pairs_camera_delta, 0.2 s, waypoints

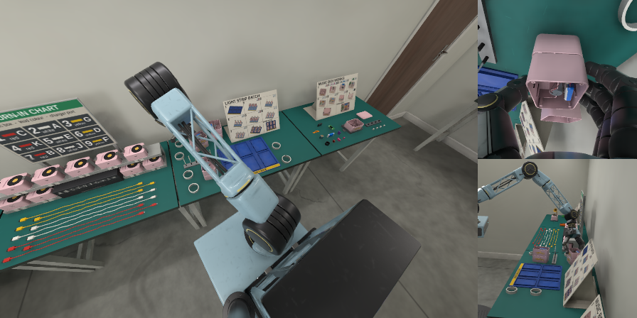R -307 -139 1116, 34 31 89, -64 -61 46, 76, tips 0 -51 176, 30 48 178, 0 48 178, -30 48 178. Camera 1696, 0 -60 -80

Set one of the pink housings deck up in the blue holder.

position x=+0 y=+0 z=+0 rotation rx=+0.1 ry=-0.5 rz=-0.3 grip=-15 thumb thumb_x=+0 thumb_y=+23 thumb_z=-4 index index_x=+0 index_y=-15 index_z=-2 middle middle_x=+0 middle_y=-14 middle_z=-2 ring ring_x=+0 ring_y=-14 ring_z=-2
